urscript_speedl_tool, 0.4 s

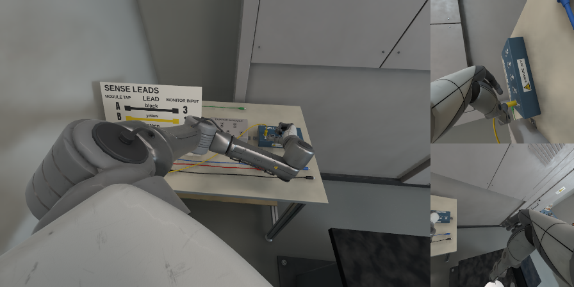R 449 148 160, 0 100 0, 72 0 70, 104, tips 9 -10 133, 25 112 135, 7 113 135, -11 113 131. L 250 623 566, -54 53 65, -76 3 -65, 13, tips 16 -30 122, 18 -72 123, 7 -47 80, -11 -43 71. Base. Head 46 51. Camera 706, 0 77 63, 100 0 0

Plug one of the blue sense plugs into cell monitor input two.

speedl(in_tool([-0.001, 0.000, 0.000, 0.00, 0.00, 0.00]), a=5) # right
rq_move(0) # right
set_thumb([0.000, 0.000, 0.000]) # right
set_index([0.000, 0.000, 0.000]) # right
set_middle([0.000, 0.000, 0.000]) # right
set_ring([0.000, 0.000, 0.000]) # right
speedl(in_tool([-0.038, 0.005, -0.142, -0.08, 0.60, -0.33]), a=5) # left
rq_move(224) # left
set_thumb([0.000, 0.000, 0.000]) # left
set_index([0.000, 0.000, 0.000]) # left
set_middle([0.000, 0.000, 0.000]) # left
set_ring([0.000, 0.000, 0.000]) # left
set_base([0.000, 0.000, 0.000])
set_head([0.00, 0.00])
